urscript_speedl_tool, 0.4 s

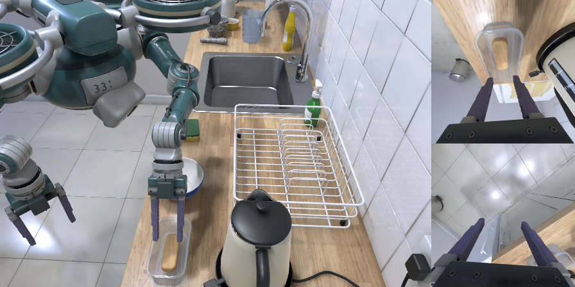R -376 628 431, 0 100 0, 74 0 67, 80. L -110 636 416, -2 84 -54, 100 0 -4, 43. Camera 742, 0 66 76, 100 0 0

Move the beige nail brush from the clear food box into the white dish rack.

speedl(in_tool([0.000, 0.000, 0.041, 0.00, 0.00, 0.00]), a=5) # right
rq_move(0) # right
speedl(in_tool([0.022, 0.001, 0.033, 0.00, 0.00, 0.00]), a=5) # left
rq_move(118) # left
